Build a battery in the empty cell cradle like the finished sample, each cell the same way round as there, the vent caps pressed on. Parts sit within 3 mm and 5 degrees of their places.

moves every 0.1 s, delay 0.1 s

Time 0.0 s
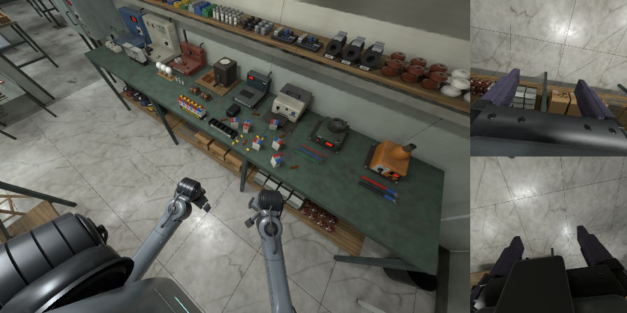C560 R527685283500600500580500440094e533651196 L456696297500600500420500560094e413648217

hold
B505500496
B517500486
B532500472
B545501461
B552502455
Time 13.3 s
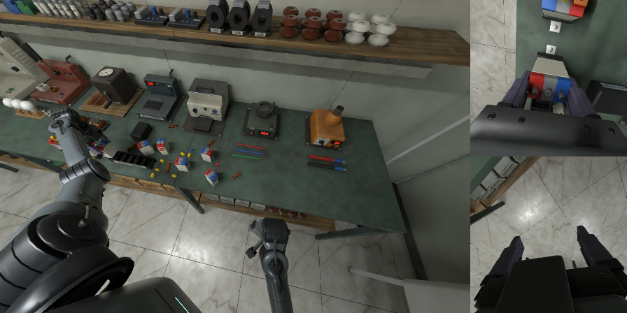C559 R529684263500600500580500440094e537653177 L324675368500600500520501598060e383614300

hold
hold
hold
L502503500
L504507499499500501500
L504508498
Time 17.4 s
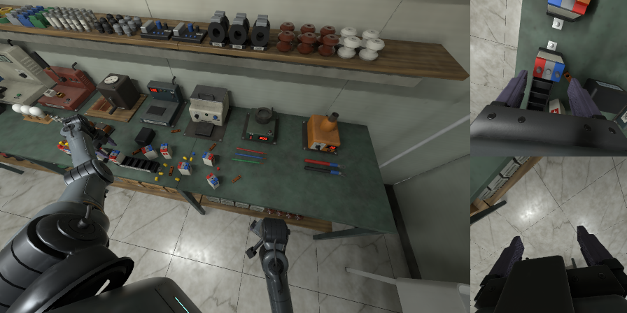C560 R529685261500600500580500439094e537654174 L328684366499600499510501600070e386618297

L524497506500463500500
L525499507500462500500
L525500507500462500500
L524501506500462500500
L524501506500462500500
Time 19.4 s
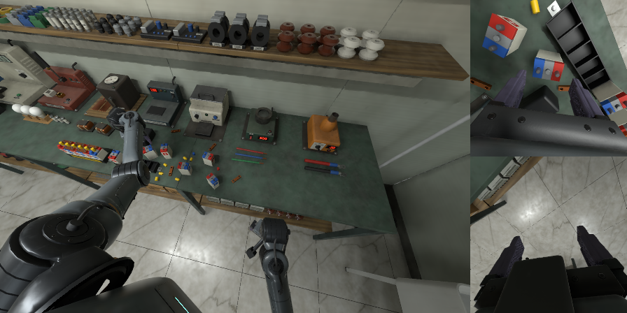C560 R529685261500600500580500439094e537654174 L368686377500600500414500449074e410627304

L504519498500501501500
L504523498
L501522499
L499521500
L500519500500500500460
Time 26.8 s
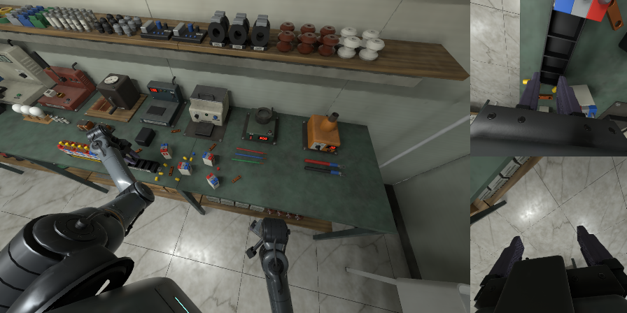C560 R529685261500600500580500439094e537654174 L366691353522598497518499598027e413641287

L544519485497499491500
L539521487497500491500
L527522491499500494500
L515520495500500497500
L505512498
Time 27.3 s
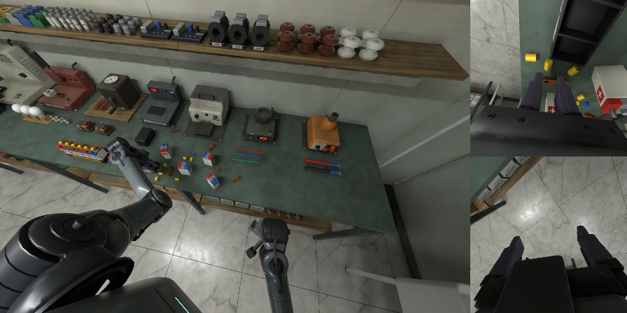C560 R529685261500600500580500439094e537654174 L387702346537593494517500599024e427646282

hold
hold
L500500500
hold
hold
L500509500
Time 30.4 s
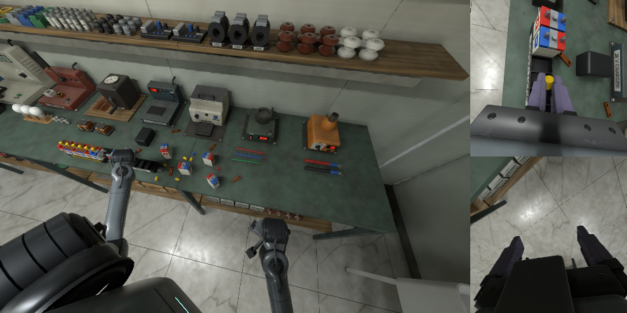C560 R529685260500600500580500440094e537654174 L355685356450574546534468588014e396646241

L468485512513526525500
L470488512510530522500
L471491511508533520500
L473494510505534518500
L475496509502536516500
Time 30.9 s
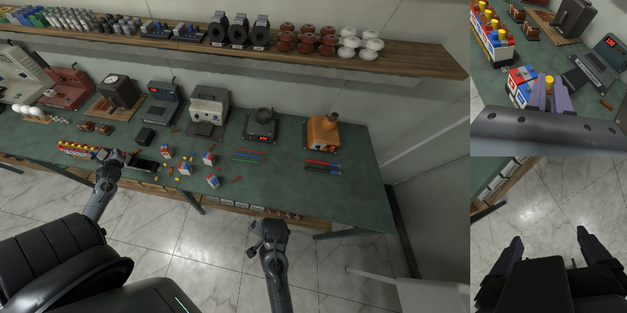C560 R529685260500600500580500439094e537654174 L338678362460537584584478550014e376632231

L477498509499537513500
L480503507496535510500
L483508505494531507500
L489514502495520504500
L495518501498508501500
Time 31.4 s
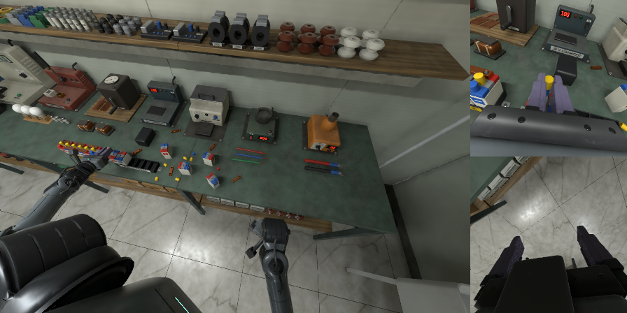C560 R529685261500600500580500439094e537654174 L327680366512536593599499487014e359612249

L500515500499502500500
L500506500
hold
L500500500
hold
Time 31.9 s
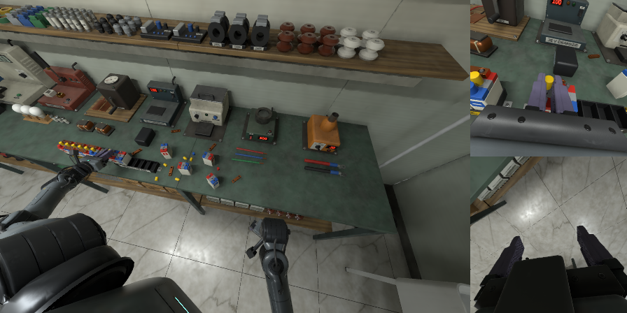C560 R529685261500600500580500440094e537654174 L326685366519538591598500480014e360613257

L499502498
L497503496
L498505496
L500507498
hold
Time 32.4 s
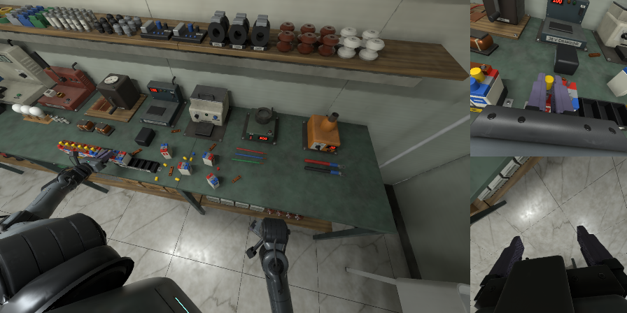C560 R529685260500600500580500439094e537654174 L325686365519538591598500480014e361613257

L500502500499500500500
L500501500
hold
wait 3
L500501499
hold
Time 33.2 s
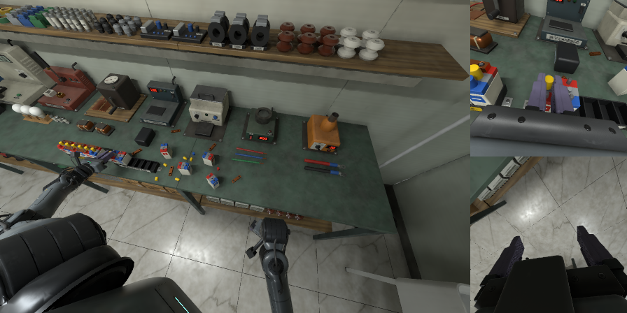C560 R529685261500600500580500439094e537654174 L325687365519538590598500480014e361614258

hold
hold
L501504499
L501508498
L501510498
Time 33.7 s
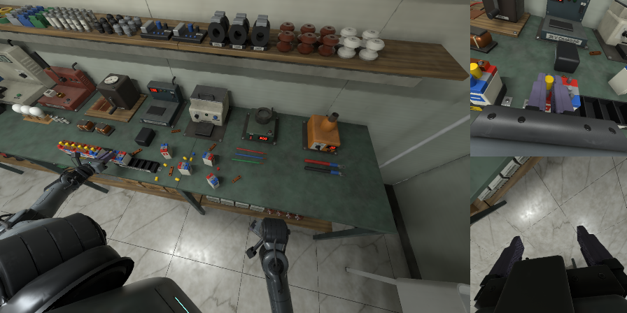C560 R529685261500600500580500439094e537654174 L326688365519538590598500480014e361614258

L502512497
L502512497
hold
hold
L501505498
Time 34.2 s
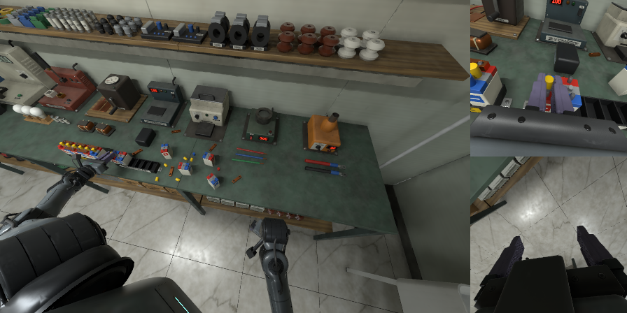C560 R528685261500600500580500439094e537654174 L326689365519535592598500479014e363616259

L500500499
R501499499 L500499499
hold
hold
hold
L500499500500500500511
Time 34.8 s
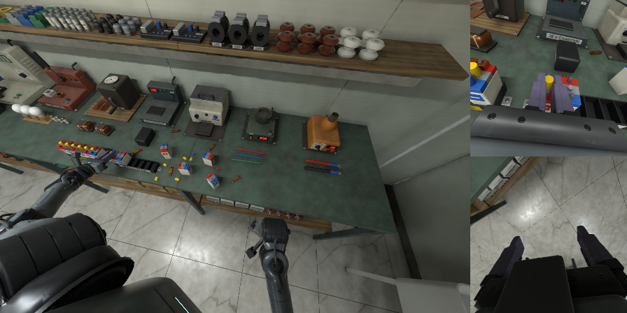C560 R529685261500600500580500439094e537654174 L326688365519538590598500480014e361614258

hold
hold
hold
hold
hold
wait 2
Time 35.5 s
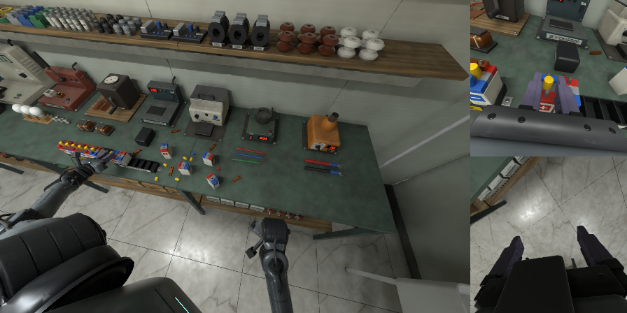C560 R529685261500600500580500439094e537654174 L326688365519538590598500480025e361614258

R500498500 L500498500
R500491500e500491500 L500491500e501492500
R500482500e500482500 L500483500e501483501
R500478501e500478500 L500478500e500478500
R500478500e500479500 L500477500e499478498
R500480499e500480500 L500480499e500480500
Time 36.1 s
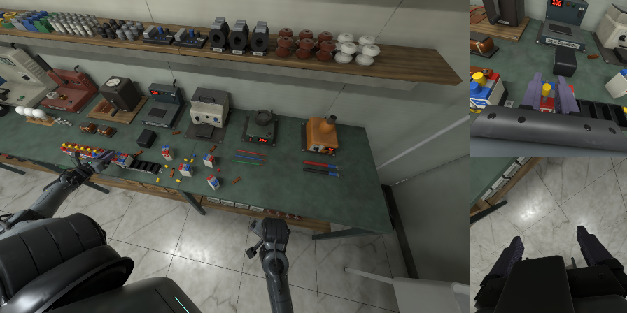C560 R527683263500600500580500439094e535653177 L324687368519538590598500480025e359613260

R500487500e500484499 L500487500e502486503
R500496500
hold
hold
hold
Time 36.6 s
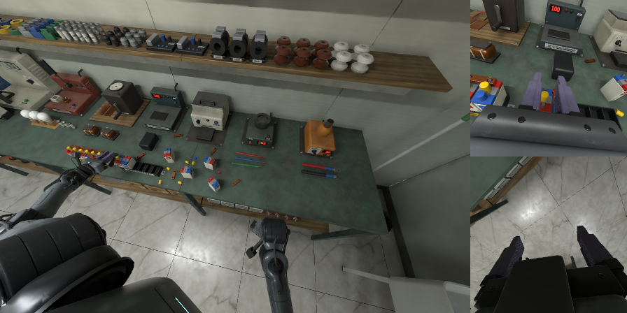C560 R529685265500600500580500440094e538653178 L325688368518538591598500481025e362614261

hold
L503499501497495493540
L507498502495489485540
L510497503493483478540
L512497504492478473540
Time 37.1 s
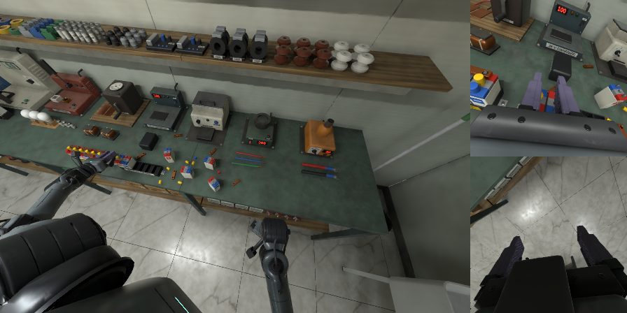C560 R529684265500600500580500440094e538653178 L327687369514541590598484492025e362614258

L512496504493476471540
L513497504494476471534
L513498504495476471500
L514499504495476471500
L514501504495476471500e520523495
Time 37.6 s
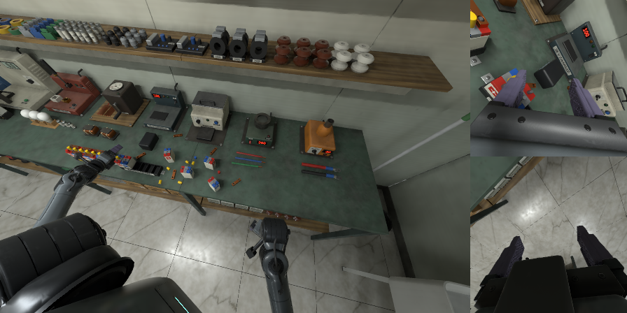C560 R529684265500600500580500440094e538653178 L334685371497548587568437537073e367621248

L514503504495475471500e522523500
L515503503496475471500e522521503
L515503503496475472500
L515504503495474472500
L515503504496474472500
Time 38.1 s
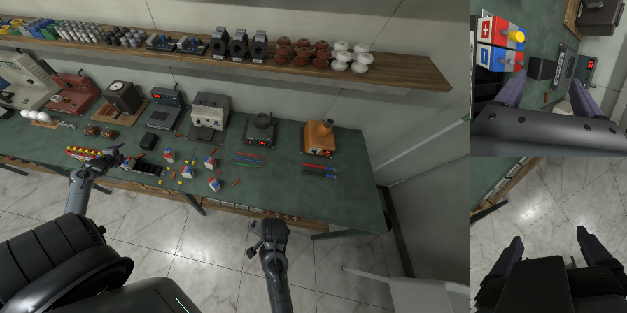C560 R529684265500600500580500440094e538653178 L342687373487560579502421561073e378633248

L515503504496473473500
L516504503495473473500
L517504503496472473500
L517503503496472475500e531515523
L518503503495471475500
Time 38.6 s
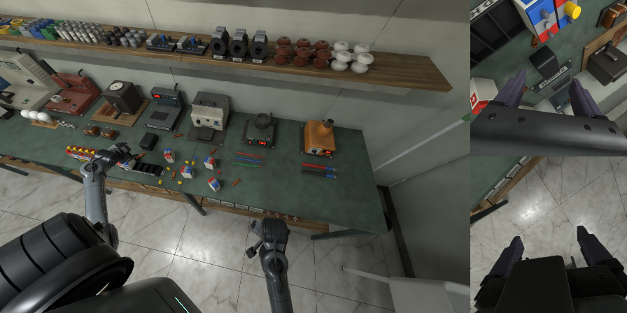C560 R529684265500600500580500440094e538653178 L351689374484574566434442548073e392642256

L518503503495471476500
L518504503494470477500
L519504503493469477500
L520503503493469478500
L520503503493468480500
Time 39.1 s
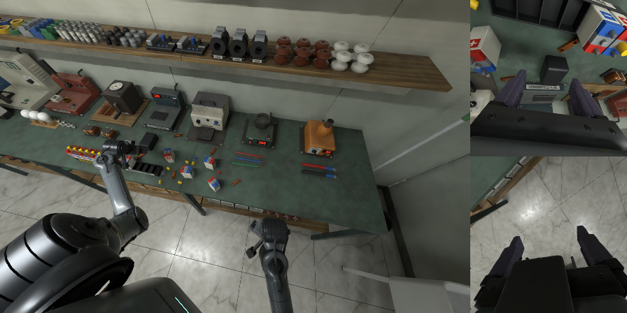C560 R529684265500600500580500440094e538653178 L362691376488587549401485502073e409647271

L520503503492467481500
L521503503492467483500
L522503504491467484500
L523504503491466485500
L523503504491465487500
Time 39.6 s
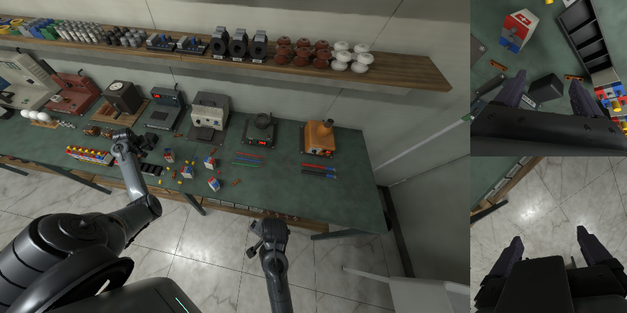C560 R529684265500600500580500440094e538653178 L372692378494595531416512448073e419646282

L523503503490465489500
L524502504490465491500
L525502505490464493500
L526503505490464495500
L525504505491465497500
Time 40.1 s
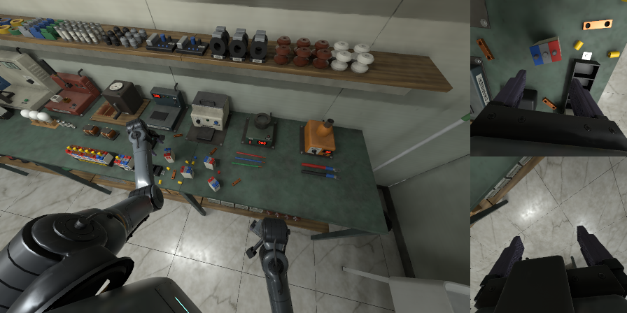C560 R529684265500600500580500440094e538653178 L387694380500600509478509403073e420642290

L519510504494473499500
L512514502496483500500
L505510500498492501500
hold
L500500500500500500500
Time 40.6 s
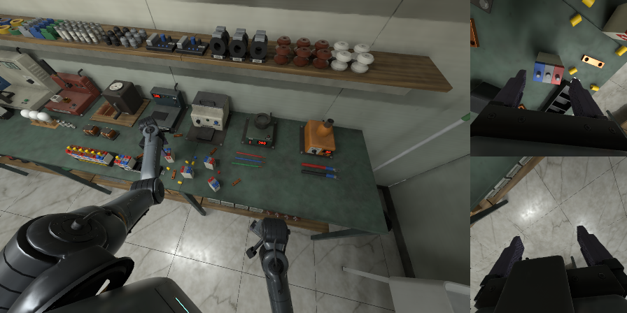C560 R529684265500600500580500440094e538653178 L394699382499600500515500401073e422638296

hold
L500502500
L500510501
L500518500
L499522500
L499522500
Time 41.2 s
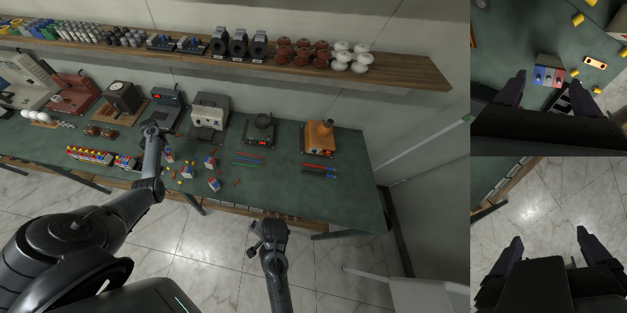C560 R529684265500600500580500440094e538653178 L394703382500600500515500401073e422638297

L500519500
L500516500
L500509500
L500502500
L500500500
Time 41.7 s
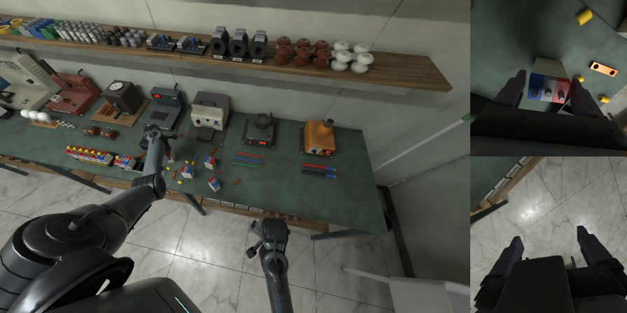C560 R529684265500600500580500440094e538653178 L394713382500600500515500401073e423636299

L500501500500500500460
L500500500500500500460
L500499500500500500460
hold
L500500500500500500460
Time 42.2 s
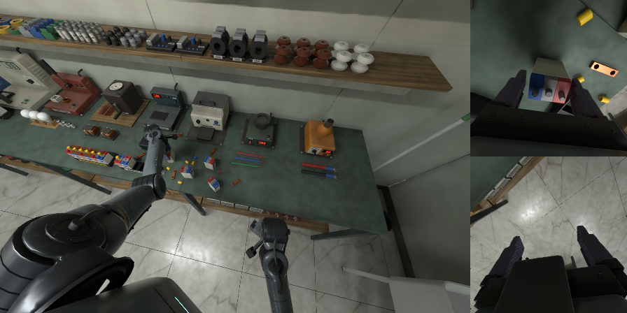C560 R529684265500600500580500440094e538653178 L394712382500600500515500401066e423636299

L500500500500500500490
L500494500500500500490
L499484499500500500490
L491474497501502500500
L479470492500505500500
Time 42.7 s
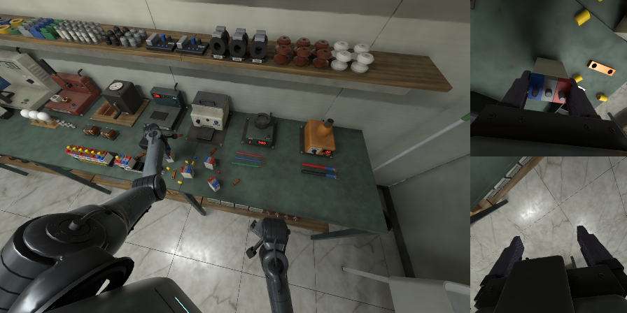C560 R530684265500600500580500440094e538653178 L394710381500600500515500401060e423637298

L468473486500508500500
L461480482500510500500
L457489480500511500500
L456494479500511500500
L456497480500510500500
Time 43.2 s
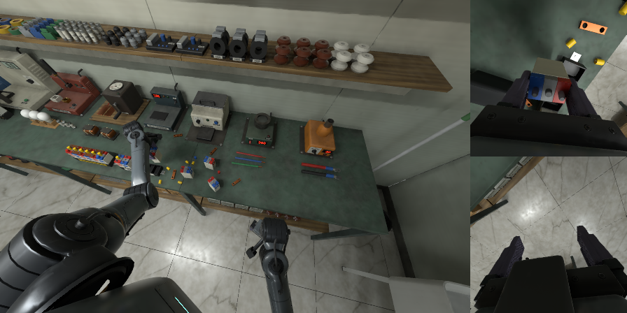C560 R529684265500600500580500440094e538653178 L377698373500600500499500400060e415640292

L457498481500510500500
L460499485500509500500
L463500491500506500500
L469502496500504500500
L475502501
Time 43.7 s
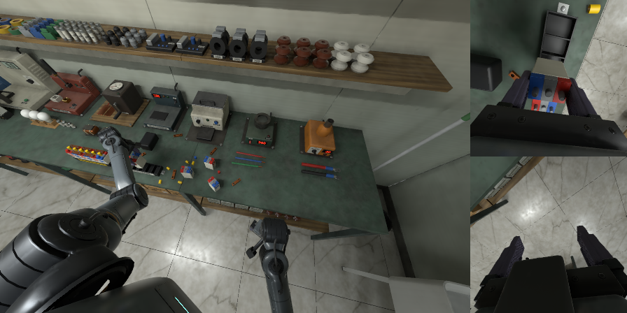C560 R530684265500600500580500440094e538653178 L354698364501600500482500402060e406638290

L484502503
L492500503
hold
hold
hold
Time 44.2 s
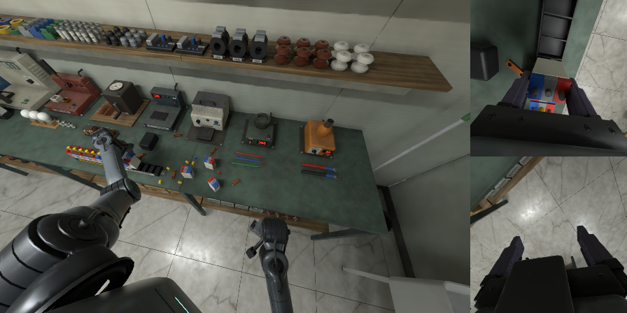C560 R529684265500600500580500440094e538653178 L347700364500600500480500402060e402634293

L500498500
L500499500
L498504501500500501500
L497509501
L498509501
L499508501
L500509501
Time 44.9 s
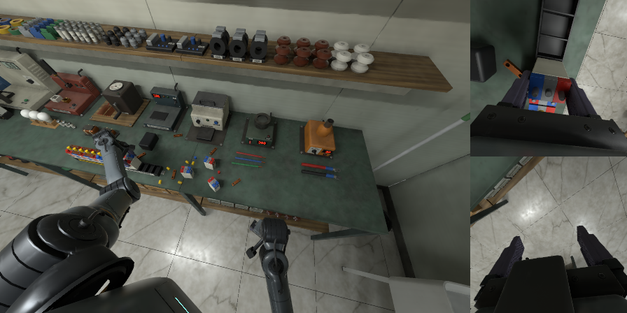C560 R529684265500600500580500440094e538653178 L346703364499600500480500402060e401634294

L500511501
L500513500
L499514500
L500509500
hold
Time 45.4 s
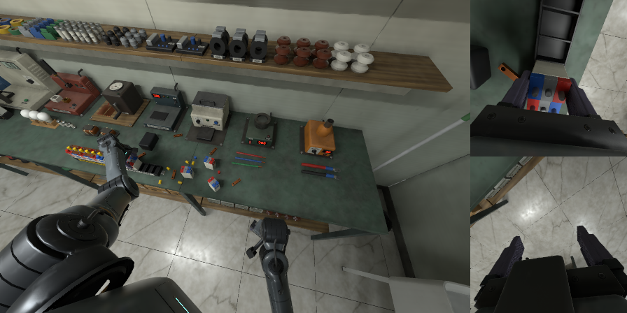C560 R530684265500600500580500440094e538653178 L346710364500600500480500402060e400632295

hold
L500500500500500500510
hold
hold
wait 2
L500501500
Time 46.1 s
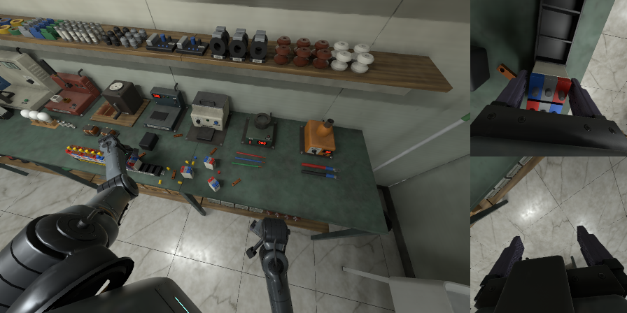C560 R529684265500600500580500440094e538653178 L346711364499600500480500402070e400632295

L500494500
L500482500
L501472500500499500500
L502465500499498500500
L513467498499492500504
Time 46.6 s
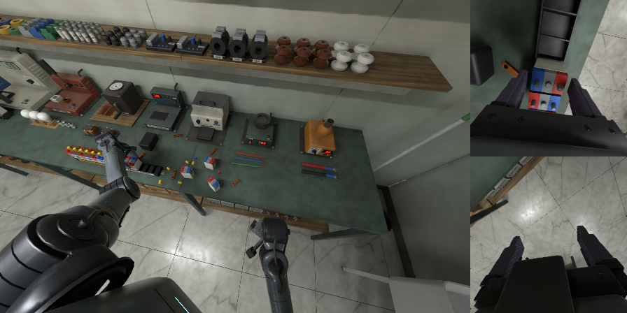C560 R529684265500600500580500440094e538653178 L346704364499600501481500402070e401634294

L530478495500482500500
L545491493500475499500
L550498492500472499500
L550500493500470500500
L551502492499470500500
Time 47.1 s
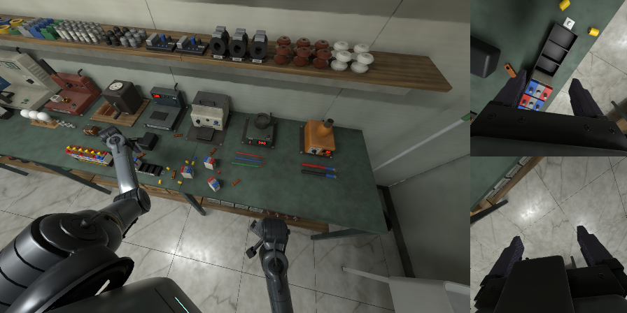C560 R530684265500600500580500440094e538653178 L363693362499600501515501401074e411642285

L551502492499471499500
L550501493500471499500e512510481
L550501493500470500500
L551501492500470500500
L550501493500470499500
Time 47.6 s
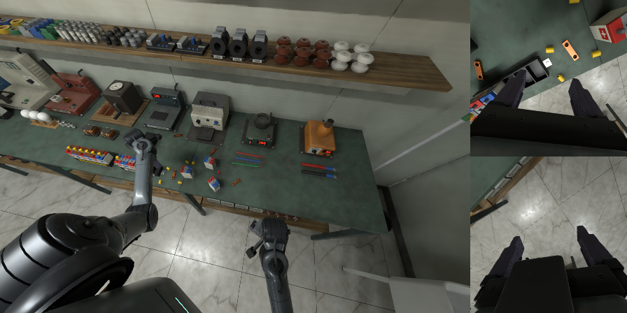C560 R529684265500600500580500440094e538653178 L391694358499600500567501425074e417648275

L550501493500471499500
L550502492500471500500
L549503492500472500500
L540506494500476499500
L528511497500483499500
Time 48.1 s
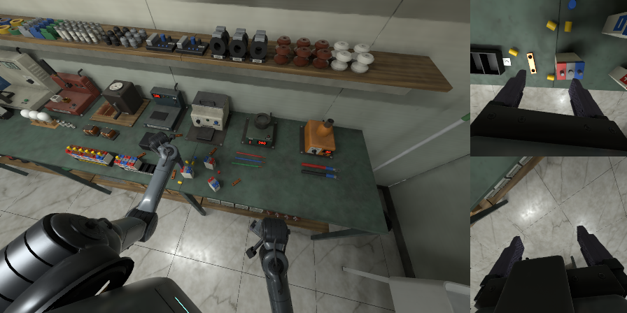C560 R529684265500600500580500440094e538653178 L419695354499600500596501472074e417649271

L516511498499490499500
hold
L501500500500500500500
hold
L500500500
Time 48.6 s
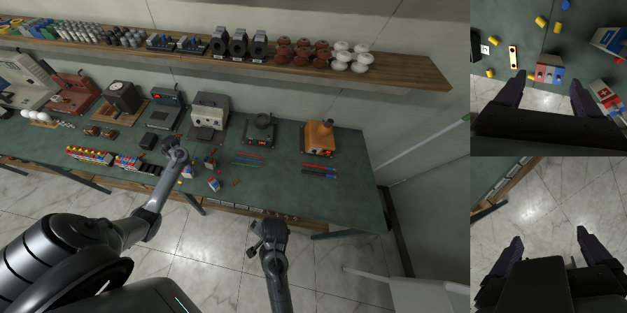C560 R529684265500600500580500440094e538653178 L427698353500600500599500489074e420650271

L500506500
L500515499
L501521498500499500500
L501523498
L500521499
